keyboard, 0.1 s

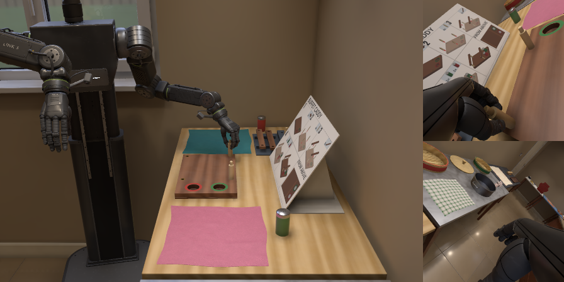R -375 372 936, 0 100 0, 18 0 -98, 81, tips 13 -10 103, 18 89 104, 3 90 105, -11 90 102, -24 88 86. L 60 633 1488, 6 100 -4, -75 7 66, 11, tips 12 -27 104, 20 -51 105, 5 -50 105, -8 -35 47, -18 -35 43. Base. Camera 700, -1 38 92, 100 2 0

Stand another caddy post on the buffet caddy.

L> x11 thumb -1 3 0 index 0 -1 0 middle 0 -1 0
